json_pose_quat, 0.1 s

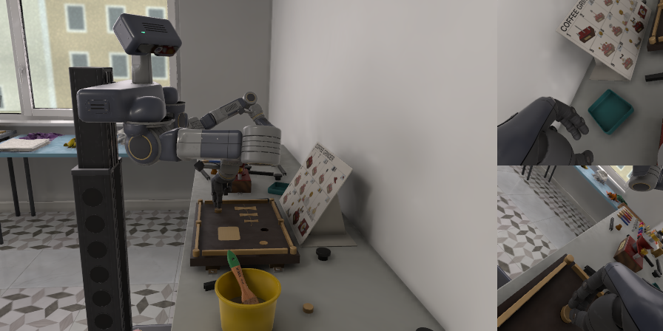R 264 62 74, -1 1 -100, -23 97 2, 0, tips 15 39 124, 23 51 125, 7 53 125, -10 40 66, -21 39 60. L 493 502 180, 0 0 -100, -77 64 0, 21, tips 15 -29 124, 24 -65 126, 7 -65 126, -10 -40 66, -21 -39 60. Base. Camera 241 -1188 555, 10 96 -26, 100 -9 2
{"right": {"position": [0.264, 0.062, 0.074], "rotation": [0.002, 0.118, -0.993, -0.008], "gripper": 0.000, "thumb": [0.015, 0.039, 0.124], "index": [0.023, 0.051, 0.125], "middle": [0.007, 0.053, 0.125], "ring": [-0.010, 0.040, 0.066], "little": [-0.021, 0.039, 0.060]}, "left": {"position": [0.493, 0.502, 0.180], "rotation": [0.001, 0.422, -0.907, 0.001], "gripper": 0.021, "thumb": [0.015, -0.029, 0.124], "index": [0.024, -0.065, 0.126], "middle": [0.007, -0.065, 0.126], "ring": [-0.010, -0.040, 0.066], "little": [-0.021, -0.039, 0.060]}, "base": [0.000, 0.000, 0.000]}

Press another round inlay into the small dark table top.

{"right": {"position": [0.264, 0.062, 0.073], "thumb": [0.015, 0.043, 0.124], "index": [0.023, 0.050, 0.125], "middle": [0.007, 0.051, 0.125]}, "left": {"thumb": [0.015, -0.029, 0.125], "index": [0.023, -0.064, 0.126]}}
